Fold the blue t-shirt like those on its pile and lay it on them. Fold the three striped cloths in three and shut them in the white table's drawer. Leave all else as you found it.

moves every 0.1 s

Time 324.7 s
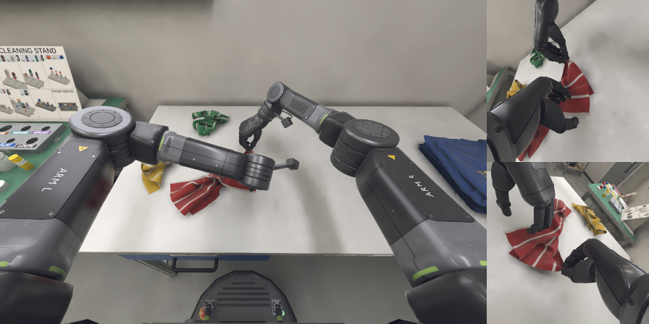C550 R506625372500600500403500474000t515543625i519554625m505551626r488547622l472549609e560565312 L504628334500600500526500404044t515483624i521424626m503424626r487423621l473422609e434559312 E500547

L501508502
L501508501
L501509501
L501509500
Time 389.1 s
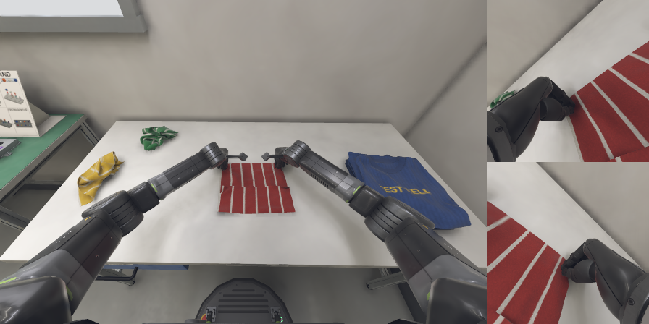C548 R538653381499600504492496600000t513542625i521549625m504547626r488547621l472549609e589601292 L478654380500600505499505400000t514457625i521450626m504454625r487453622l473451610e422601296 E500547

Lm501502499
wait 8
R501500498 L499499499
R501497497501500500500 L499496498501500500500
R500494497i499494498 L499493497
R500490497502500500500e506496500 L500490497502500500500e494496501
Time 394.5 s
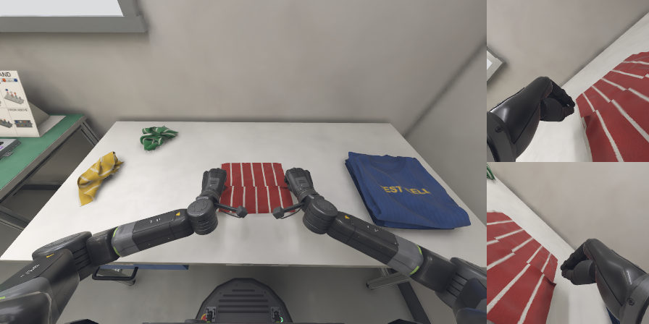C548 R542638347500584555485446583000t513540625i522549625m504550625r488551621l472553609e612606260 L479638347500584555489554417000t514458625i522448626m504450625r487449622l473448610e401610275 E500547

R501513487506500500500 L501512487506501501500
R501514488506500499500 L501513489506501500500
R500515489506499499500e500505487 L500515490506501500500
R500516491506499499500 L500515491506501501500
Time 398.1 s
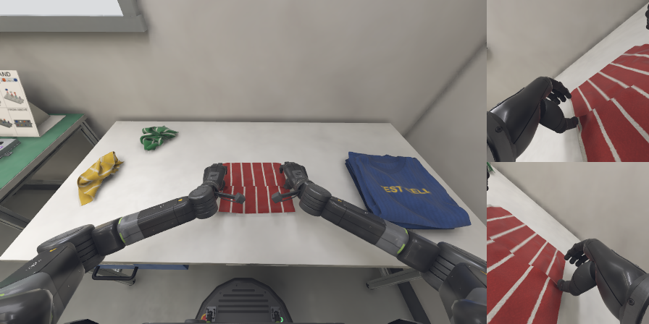C548 R541644357495591542489458590045t514517624i522577626m504576625r487577622l472578609e609605267 L478644355504591542494542410043t515482625i521424626m504424625r487423622l472422610e403609278 E500547

R498502527488501499500 L499501527488498501500
R497502526488501499500 L499501527489498500500
R497501526489501499500 L499501527489498500500e514487523
R497500526489501498500 L499501527488498501500
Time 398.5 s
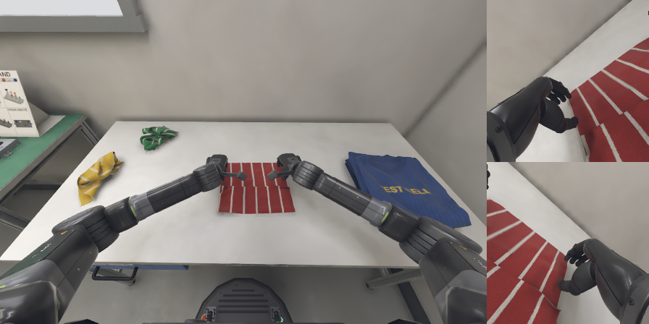C548 R540646369497597523490476597044t515517624i521576626m504576625r487577622l472578609e603602279 L478646368502597523496523403043t515482625i521424626m504424625r487423622l472422610e409604287 E500547

R498501526488501498500 L499501527488498501500
R498501526488501499500 L499502527489498501500
R498501525489502499500 L499501526489498500500
R498500520491501499500 L499500520491498500500
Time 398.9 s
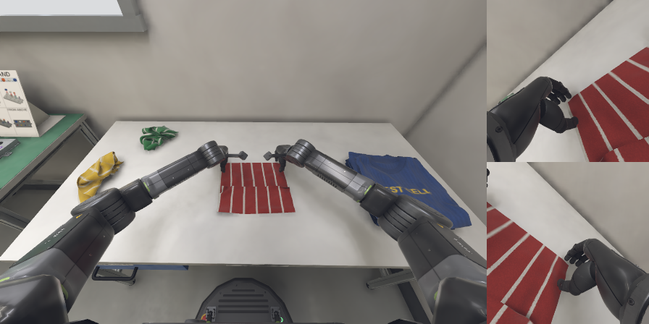C548 R539647378499600508491492599044t515517624i521576626m504576625r487577622l472578609e594597291 L478647377500600508499508400043t515482625i521424626m504424625r487423622l472422610e417599296 E500547

R498500514494501499500 L499500514494499500500
R499499506 L499499507
R499498501500500500500
L500498499500500500500
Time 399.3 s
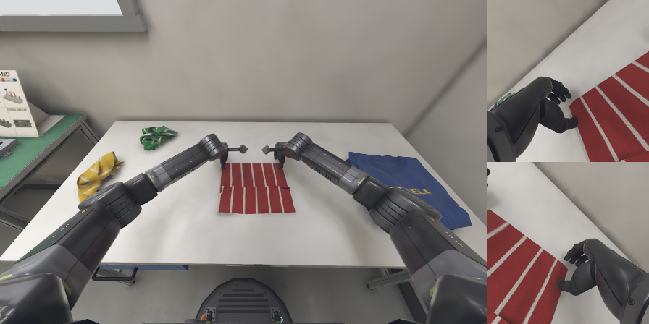C548 R538648382500600502492498600044t515517624i521576626m504576625r487577622l472578609e590595294 L478648381500600502499502400043t515482625i521424626m504424625r487423622l472422610e421597299 E500547

R500499499500500500500
hold
hold
hold
L499499498
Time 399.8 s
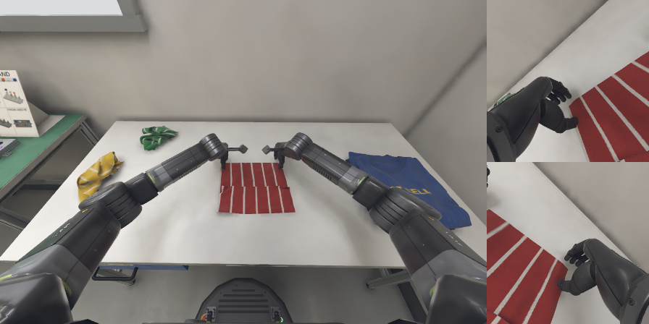C548 R538648382500600502492498600044t515517624i521576626m504576625r487577622l472578609e590595295 L478648381500600502499502400043t515482625i521424626m504424625r487423622l472422610e421597299 E500547

R500498498 L500499497
hold
hold
hold
R499501498 L499501498
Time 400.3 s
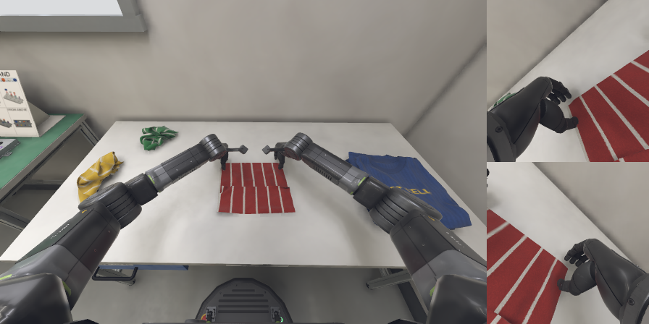C548 R539648382500600502492498600044t515517624i521576626m504576625r487577622l472578609e590595294 L478648381500600502499502400043t515482625i521424626m504424625r487423622l472422610e421597299 E500547

R499503497 L500503497
R498506496 L500506496
R498508496 L501508496
R499508496 L500508497
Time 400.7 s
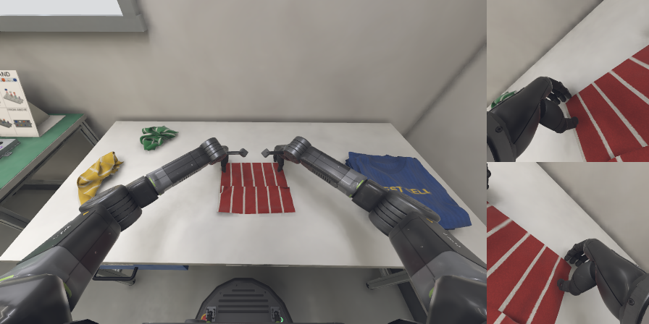C548 R538651381500600502492498600044t515517624i521576626m504576625r487577622l472578609e590597294 L478651379500600502499502400043t515482625i521424626m504424625r487423622l472422610e421598298 E500547

R500506497e500500500 L500507498
R500506499 L499506498
R500505500 L499505499
R499504499 L500504499
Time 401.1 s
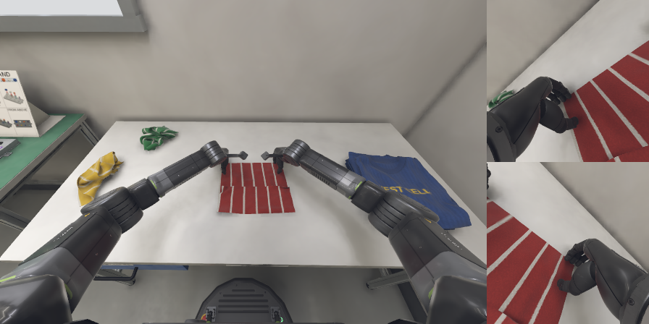C548 R538653381500600502492498600044t515517624i521576626m504576625r487577622l472578609e590597294 L478654379500600502500502400044t514483625i521424626m504424625r487423622l472422610e421599297 E500547

L500503499
R500503499 Lt501500500
hold
Rt501500500
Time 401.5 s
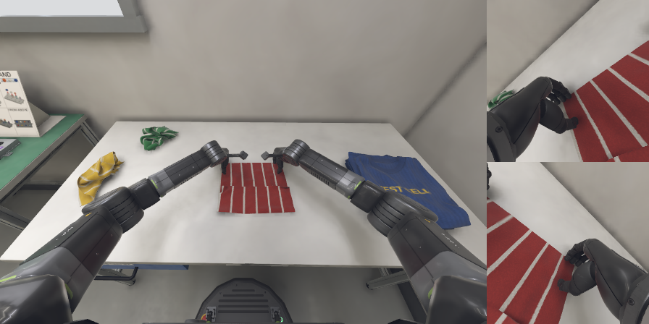C548 R538654381500600502492498600044t514517624i521576626m504576625r487577622l472578609e589597294 L478654380500600502499502400044t514483624i521424626m504424625r487423622l472422610e422599298 E500547

hold
Rt501503500i500496500m500497500r500497500l500498500 Lt501497500i500503500m500502500r500503500l500501500
Rt501508500i500491500m500492500r500491500l500492500 Lt501491500i500509500m500508500r500509500l500507500
Rt501512500i500488500m500488500r500488500l500489500 Lt501488500i500513500m500512500r500512500l500511500
Rt501511500i500494500m500490500r500495500l500490500 Lt501488500i500506500m500510500r500505500l501511500
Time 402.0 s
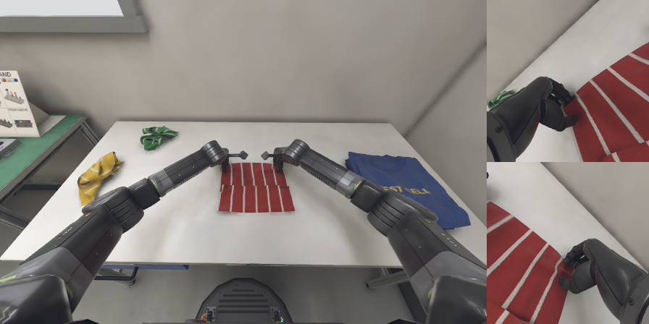C548 R538653381500600502492498600026t515525624i521566626m504566625r487567622l472569609e589597294 L478654380501600502499502400026t515475625i521435626m504434625r487433622l472431610e422599298 E500547

Rt501506500i500495500r500495500 Lt500496500i500505500m500505500r500505500l501505500
Rt500503500 Lt500496500m500502500l500503500
Rt500499500r500496500l500498500 Lt501497499i500504499r500508500l500506500
Rt501505499i500496499m500498500r500493500l500494500 Lt501492498i499506498m500502499r500507500l500507500
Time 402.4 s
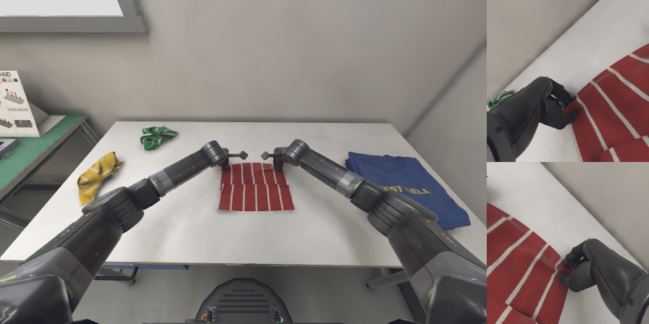C548 R538653381500600502492498600020t515527624i521563626m504563625r487563622l472564609e589597294 L478654380501600502499502400017t515470624i521439625m504437625r487439622l472438610e422599298 E500547

Rt501509498i500494498m500497499r500493500l500494500 L499503499t501492498m500503499r500506500
hold
Rm500498499l501498500 Li500502500
Rm500499500r500499500l501498500 Ll500501500
Rt500500501 Lt500500501r500501500
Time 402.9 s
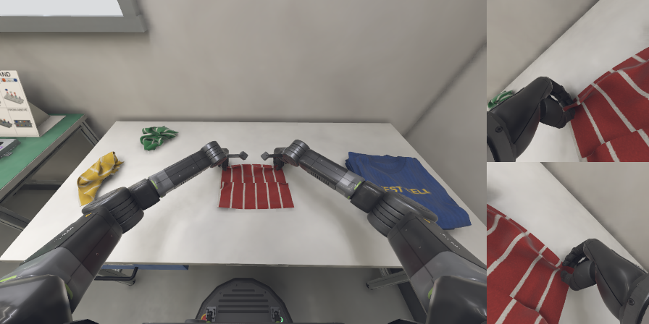C548 R538654381500600502492498600008t516536622i521558624m504559624r487556622l473558609e589598294 L478654380501600502499502400007t516464623i520443624m504440624r487444622l472442610e422600298 E500547

Rt500499501r500499500 Lt500502501m500500501l500502500
Rt500498501i500500501r500499500l500499500 Li500500501r500502500
Rr500498500
Rt500497501m500499501l500499500 Lt499503501l500501500
Rl500499500 Lm500501500r500501500l500501500
Rr500499500l500498500
Rm500499500r500499500 Lr500501500l500501500
hold
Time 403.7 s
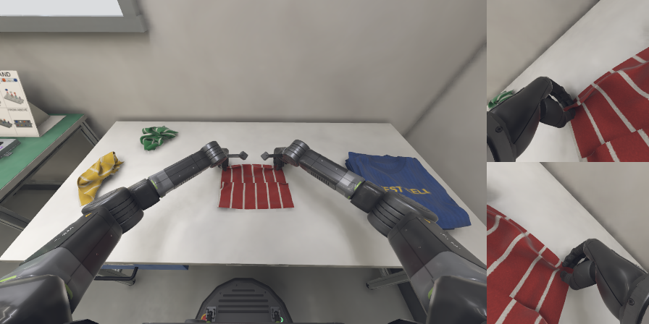C548 R538654381500600502492498600008t516535623i521557625m504558625r487553622l473555609e589598294 L478654380501600502499502400008t515465623i520443625m504441625r487447622l472445610e422600298 E500547

Rt499499500i500499500
Rt500503500i500497500m500498500 Lt500497499i500502499m500502500
Rt500505499i500496499 Lt500494499i500503499
Rt500506499m500498500r500499500l500499500 Li500503499
Ri500497499m500498499r500498500l500498500 Lm500501500r500501500l500501500
